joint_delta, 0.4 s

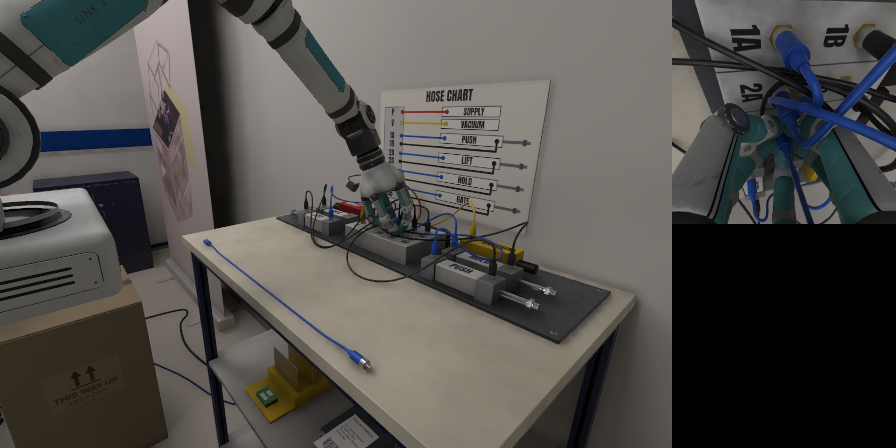R joints -4 42 90 -32 38 80, 716 -36 74, 26 -31 -91, 56 -72 41, 7, tips 0 -14 144, 11 -3 146, 6 8 144, -6 9 144, -12 -3 146. Torso joints 720. Base. Camera 130 -552 324, 59 75 -30, 79 -62 -1

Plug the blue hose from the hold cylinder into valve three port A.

R499498502498501502523t500491504i512496501m508511503r492510503l490496501 B500500500
